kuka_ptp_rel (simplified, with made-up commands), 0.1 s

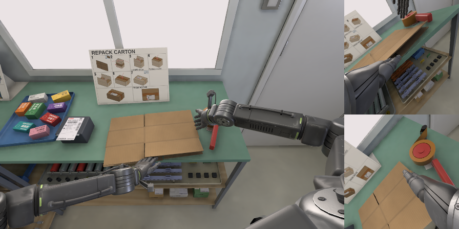R joints 41 67 -64 107 51 -36 146, 545 -256 969, 51 78 -37, 35 -58 -73, 25, tips 46 87 62, 22 121 81, 3 128 86, -15 121 83, -33 102 73. L joints 60 21 -108 96 23 -43 77, 419 -49 818, -13 -13 -98, -84 54 4, 25, tips 47 -87 62, 23 -120 82, 4 -129 86, -15 -122 81, -33 -103 72. Torso joints 818. Base. Head -21 46. Camera 125 -30 1489, 64 -25 -72, -36 -93 0

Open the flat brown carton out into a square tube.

R: PTP_REL {A1 -0.28, A2 0.61, A3 0.08, A4 0.02, A5 0.70, A6 0.50, A7 -0.70}
R: GRIP(24.5)
R: SET_ring({ring_x 0.0, ring_y -0.3, ring_z 1.3})
L: PTP_REL {A1 0.48, A2 1.47, A3 0.31, A4 2.69, A5 -0.23, A6 -1.22, A7 0.28}
L: GRIP(20.6)
